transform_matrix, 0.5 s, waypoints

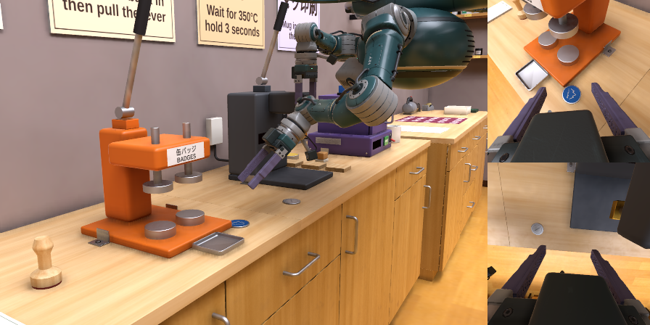R 292 44 247, 0 0 -100, 0 -100 0, 80. L 276 391 110, 44 55 -71, 76 -65 -4, 80. Camera -298 1268 359, 55 -82 -19, -83 -55 -2
right matrix: 1.000 -0.001 0.000 0.292 -0.001 -1.000 -0.001 0.044 0.000 0.001 -1.000 0.247; gripper: 0.080
left matrix: 0.479 0.758 0.442 0.276 0.519 -0.651 0.554 0.391 0.708 -0.036 -0.705 0.110; gripper: 0.080

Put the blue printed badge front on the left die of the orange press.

right matrix: 1.000 -0.001 0.000 0.292 -0.001 -1.000 0.000 0.044 0.000 0.000 -1.000 0.247
left matrix: 0.377 0.811 0.447 0.277 0.519 -0.585 0.624 0.395 0.767 -0.003 -0.641 0.102
